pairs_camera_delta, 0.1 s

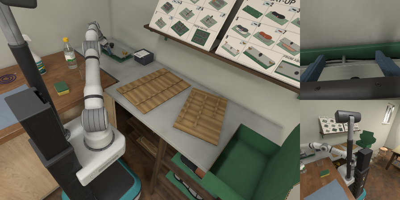R -369 -413 1393, 17 51 84, -76 -48 44, 99. Base. Camera 711, 8 -73 -68

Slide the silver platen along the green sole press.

position x=+15 y=-9 z=+9 rotation rx=+2.1 ry=+1.6 rz=-0.7 grip=+1 | base forward=+0 left=+0 turn_left=+0.0
